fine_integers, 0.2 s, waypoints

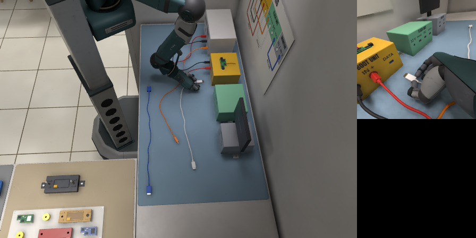R 335 -276 1, 75 -4 -65, -15 -98 -11, 4, tips 18 31 107, 18 58 108, 6 42 72. Base. Camera -171 -873 1076, 26 39 -88, 85 -53 1
33490,-27633,98,-28100,2834,-12890,409,1766,3090,10683,1827,5804,10830,573,4195,7207,0,0,0

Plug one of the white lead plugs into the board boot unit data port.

33626,-27395,-194,-27928,2942,-12949,46,1875,3628,10415,1895,5477,10563,671,4254,6946,3,0,3
